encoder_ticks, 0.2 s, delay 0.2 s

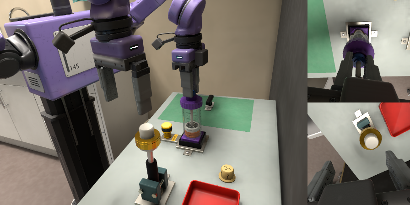R joints 149 28 35 98 114 86 108, 497 -186 252, 1 0 -100, 99 -12 1, 94. L joints 124 17 59 89 -31 -87 84, 509 45 181, 2 0 -100, 2 -100 0, 23. Torso joints 727. Base. Camera 798 -452 436, -59 68 -44, 79 61 -11
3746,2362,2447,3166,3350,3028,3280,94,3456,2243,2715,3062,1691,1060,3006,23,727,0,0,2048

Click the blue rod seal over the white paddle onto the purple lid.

3742,2359,2447,3159,3350,3031,3275,94,3452,2238,2711,3057,1697,1059,3002,0,726,0,0,2048
